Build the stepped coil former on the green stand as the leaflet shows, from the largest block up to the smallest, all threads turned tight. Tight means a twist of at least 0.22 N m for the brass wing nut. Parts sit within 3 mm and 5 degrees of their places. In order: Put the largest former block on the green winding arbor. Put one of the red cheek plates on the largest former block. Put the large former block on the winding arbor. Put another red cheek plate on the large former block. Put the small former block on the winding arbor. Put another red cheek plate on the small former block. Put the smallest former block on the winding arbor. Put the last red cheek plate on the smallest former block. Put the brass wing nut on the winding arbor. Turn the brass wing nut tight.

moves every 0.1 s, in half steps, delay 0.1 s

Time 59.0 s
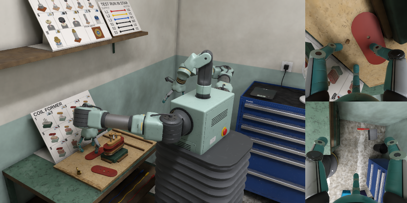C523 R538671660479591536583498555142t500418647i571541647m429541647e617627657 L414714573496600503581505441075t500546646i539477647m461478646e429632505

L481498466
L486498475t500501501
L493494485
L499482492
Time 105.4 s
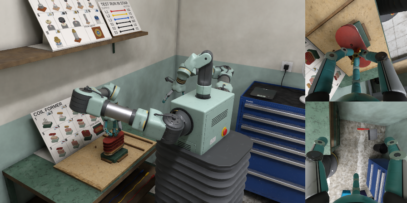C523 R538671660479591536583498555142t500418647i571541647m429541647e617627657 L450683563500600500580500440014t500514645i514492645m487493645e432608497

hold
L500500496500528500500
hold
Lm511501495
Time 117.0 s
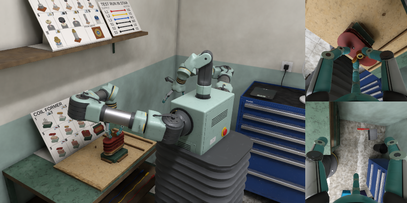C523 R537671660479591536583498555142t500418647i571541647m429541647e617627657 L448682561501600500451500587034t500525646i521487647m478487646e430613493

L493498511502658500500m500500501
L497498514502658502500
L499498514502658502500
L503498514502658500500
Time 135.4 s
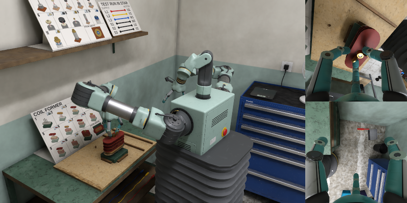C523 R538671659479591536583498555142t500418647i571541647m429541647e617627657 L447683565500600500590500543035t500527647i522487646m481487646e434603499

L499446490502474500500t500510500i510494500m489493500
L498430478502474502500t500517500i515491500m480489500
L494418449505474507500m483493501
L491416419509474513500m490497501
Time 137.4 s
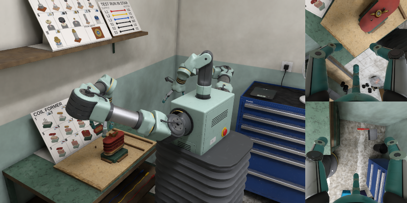C523 R537671660479591536583498555142t500418647i571541647m429541647e617627657 L442661533486599508570504571076t500546647i540477646m461477646e441595459

hold
hold
hold
hold
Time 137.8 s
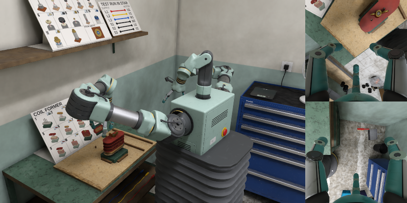C523 R537671660479591536583498555142t500418647i571541647m429541647e617627657 L442661533486599508570504571076t500546647i540477646m461477646e441595459

done
